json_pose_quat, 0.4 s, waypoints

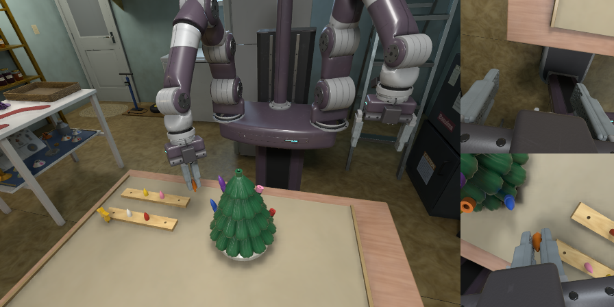R 457 -162 985, 18 14 -97, 67 -75 1, 12. L 270 292 1055, 0 -1 -100, 0 -100 1, 94. Base. Camera 880 110 1404, -78 -29 -56, -30 95 -7
{"right": {"position": [0.457, -0.162, 0.985], "rotation": [0.035, -0.928, -0.355, -0.110], "gripper": 0.012}, "left": {"position": [0.270, 0.292, 1.055], "rotation": [0.004, 1.000, 0.000, -0.002], "gripper": 0.094}, "base": [0.000, 0.000, 0.000]}

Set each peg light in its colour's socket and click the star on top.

{"right": {"position": [0.429, -0.093, 1.021], "rotation": [0.067, -0.917, -0.348, -0.182], "gripper": 0.000}, "left": {"rotation": [0.004, 1.000, 0.000, -0.001]}}
